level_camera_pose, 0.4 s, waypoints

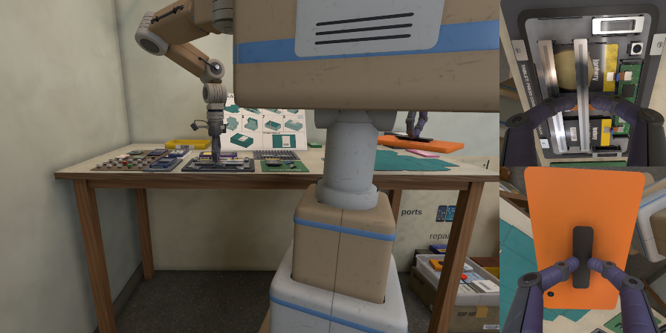R 489 90 753, 0 100 0, -80 0 -60, 10, tips 0 -13 144, 0 14 145. L -118 211 892, 0 100 0, 0 0 100, 17, tips 0 18 130, 0 -16 131. Base. Camera 1029, 0 25 97, 100 -1 0
R622523438500600500420500440010t500500500i500500500 L471553473500600500500500600017t500500500i500500500 B500500500

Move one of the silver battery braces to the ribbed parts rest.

R622523438500600500420500440000t500536475i500451458 L471553473500600500500500600000t500495500i500507500
